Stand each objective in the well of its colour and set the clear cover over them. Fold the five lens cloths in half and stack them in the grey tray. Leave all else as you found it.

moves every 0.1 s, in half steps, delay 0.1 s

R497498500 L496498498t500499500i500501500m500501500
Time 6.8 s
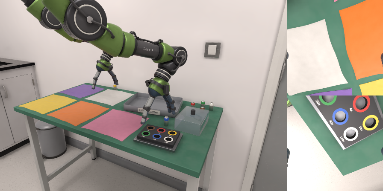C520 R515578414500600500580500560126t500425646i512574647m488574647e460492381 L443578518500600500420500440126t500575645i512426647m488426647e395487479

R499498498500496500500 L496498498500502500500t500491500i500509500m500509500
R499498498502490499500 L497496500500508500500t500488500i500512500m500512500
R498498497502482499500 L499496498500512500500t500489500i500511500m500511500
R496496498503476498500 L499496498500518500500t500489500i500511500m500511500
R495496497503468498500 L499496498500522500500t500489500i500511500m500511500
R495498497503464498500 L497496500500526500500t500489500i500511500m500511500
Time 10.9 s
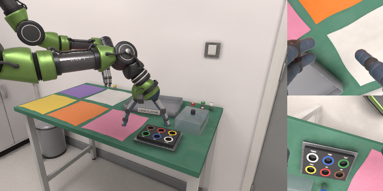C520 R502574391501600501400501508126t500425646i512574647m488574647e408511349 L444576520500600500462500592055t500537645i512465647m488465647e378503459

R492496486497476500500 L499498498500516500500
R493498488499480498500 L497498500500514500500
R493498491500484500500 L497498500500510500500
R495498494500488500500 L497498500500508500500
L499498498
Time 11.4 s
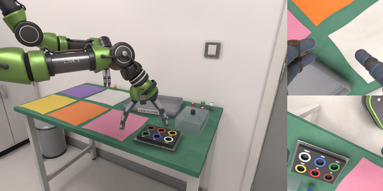C520 R500573389500600500400500492126t500425646i512574647m488574647e405511348 L444576521500600500472500596055t500537645i512465647m488465647e377504459

hold
hold
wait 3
R496498498
L496498498
R496498498
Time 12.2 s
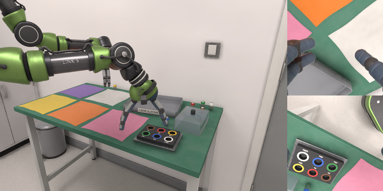C520 R500573388500600500401500490126t500425646i512574647m488574647e405511348 L444576520500600500473500596055t500537645i512465647m488465647e377504459

hold
hold
B501499501
B506496504
B514490511
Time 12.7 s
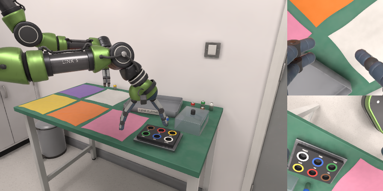C520 R500573389501600500401501489126t500425646i512574647m488574647e406511348 L444576521500600500473500596055t500537645i512465647m488465646e377504459

B524482519
L506500501500500500500 B534475526
B543470531
L509502498 B549466536
B554463540
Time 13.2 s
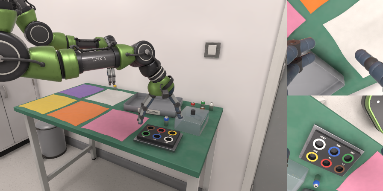C520 R522573403501600500402501480126t500425646i512574647m488574647e431511353 L453575529500600500464500593055t500537645i512465647m488465647e392504461

B556461543
B557461543
B555462542
B552464539
B546468535
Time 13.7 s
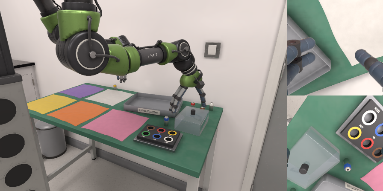C520 R552573429500600500406500466126t500425646i512574647m488574647e469511367 L465576544500600500450500587055t500537645i512465647m488465647e414504467

B539473530
R493496498 B531478524
B522484517
B511491509
hold
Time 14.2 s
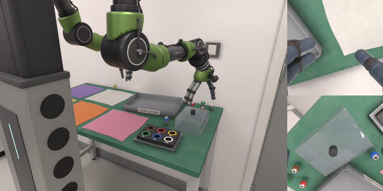C520 R566573445500600500409500459126t500425646i512574647m488574647e488511375 L470576552500600500444500583055t500537645i512465647m488465647e425504471

hold
hold
hold
hold
hold
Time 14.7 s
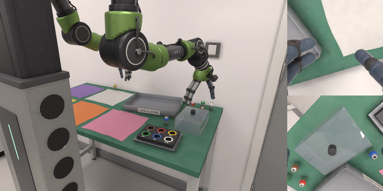C520 R564573444500600500409500459126t500425646i512574647m488574647e488511376 L469576551500600500444500583055t500537645i512465646m488465646e425504471

hold
hold
hold
hold
hold
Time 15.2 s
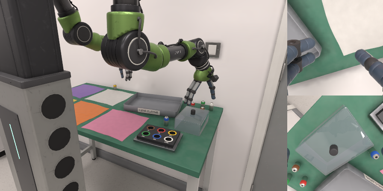C520 R565573444500600500409500459126t500425646i512574647m488574647e488511375 L469576551500600500444500583055t500537645i512465647m488465647e425504471

R500498500e502508503 L500498500e501506502
Re501514502 Le501514502
Re501522502 Le499524498
Re501528502 Le499528498
Re501534502 Le499534498
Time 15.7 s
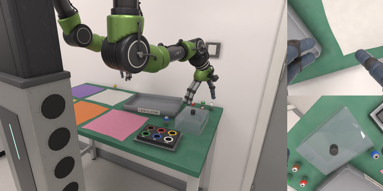C520 R565573445500600500409500459126t500425646i512574647m488574647e488514375 L470576552500600500444500583055t500537645i512465647m488465647e425507471

Re501538502 Le499538498
Re502542503 Le500544500
Re504548505 Le500546500
Re504552505 Le500550500
Re505554506 L499496498e501552502
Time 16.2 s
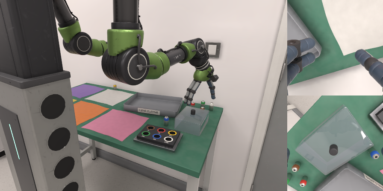C520 R565573444500600500409500459126t500425646i512574647m488574647e488523375 L469576552500600500444500583055t500537645i512465647m488465647e424516470

Re508554507 Le502552503
Re509554508 Le504552505
Re509554508 Le504550505
Re510554510 Le505550506
Re511554511 Le505550506
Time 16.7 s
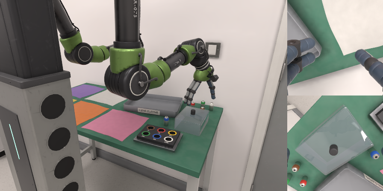C520 R565573444501600500409501459126t500425646i512574647m488574647e489534377 L469575551500600500444500583055t500537645i512465646m488465646e424527470

Re513554513 Le506550508
Re513554513 L499500498e507550509
Re514554515 Le507548509
Re515554516 Le509546511
Re514548515 Le509540511
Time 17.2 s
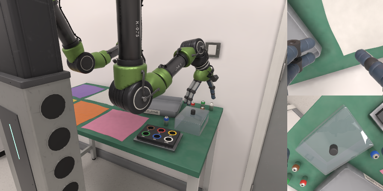C520 R565573444500600500409501459126t500425646i512574647m488574647e491546379 L469575551500600500444500583055t500537645i512465647m488465647e426538472

Re513540513 Le507534509
R499500498e511532511 L499500498e506526508
Re510524510 Le505520506
hold
R499500498e505512506 Le504510505
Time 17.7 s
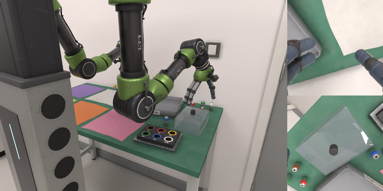C520 R565573445500600500409500459126t500425646i512574647m488574647e493552381 L470575551500600500444500583055t500537645i512465646m488465647e427544473

hold
hold
hold
hold
R505500486500506500500t500506500i500494500m500494500 L491504512t500499500i500501500m500501500
R513502472498512501500t500512500i500488500m500488500 L484508522t500495500i500504500m500504500
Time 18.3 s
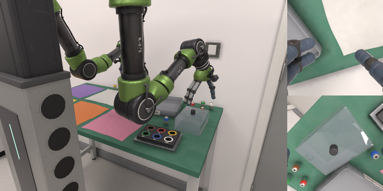C520 R565573444500600500409500459126t500425646i512573647m488573647e493553381 L469575551500600500444500583055t500537645i512465646m488465646e427545473

R523502454498520501500t500511500i500489500m500489500 L477514539500498500500t500497500i500502500m500502500
R530502444500524500500t500511499i500490499m500490499 L473518547t500494499i500505499m500505499
R537502430500530500500t500511500i500489500m500489500 L466522557500496500500t500501500i500501500m500501500
R542504421500534500500t500511500i500489500m500489500 L462524565t500501500i500499500m500499500
R549504411500538500500t500512500i500488500m500488500 L455528576502496499500t500502501
